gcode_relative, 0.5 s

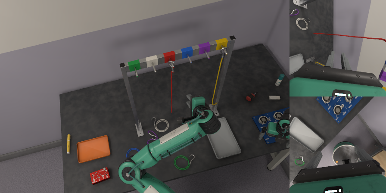R 573 74 224, 0 0 -100, 0 -100 0, 110. L 557 486 406, 68 53 -51, 50 18 85, 23. Camera -51 358 1365, 48 28 -83, 37 -92 -10

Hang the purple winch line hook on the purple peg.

T2 G91 G1 X-32.7 Y54.1 Z-76.6 A-25.3 B-0.9 C19.1 S16.9
